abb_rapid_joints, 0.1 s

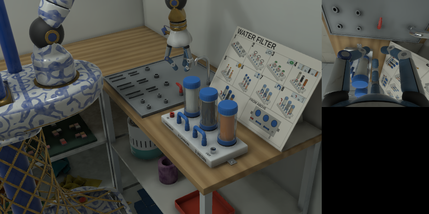R joints -6 32 -30 109 25 42 -17, 495 -132 160, 6 0 -100, 93 -36 6, 31, tips 0 -23 147, 20 11 147, -20 12 146. Torso joints 584. Base. Camera -135 -1278 782, 36 77 -52, 89 -45 -6
MoveAbsJ [-6.4,31.8,-30.1,108.6,25.0,42.5,-16.8], vmax, fine, tool0;
g_MoveTo 30.6;
Set_thumb [0.0,-23.2,146.6];
Set_index [20.3,11.5,146.6];
Set_middle [-20.3,11.6,146.5];
Set_torso [584.3];
Set_base [0.0,0.0,0.0];

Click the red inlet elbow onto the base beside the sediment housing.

MoveAbsJ [-9.0,36.2,-28.0,109.4,29.0,37.5,-16.5], vmax, fine, tool0;
g_MoveTo 31.0;
Set_thumb [0.0,-23.3,146.6];
Set_index [20.9,11.5,146.7];
Set_middle [-20.4,11.6,146.4];
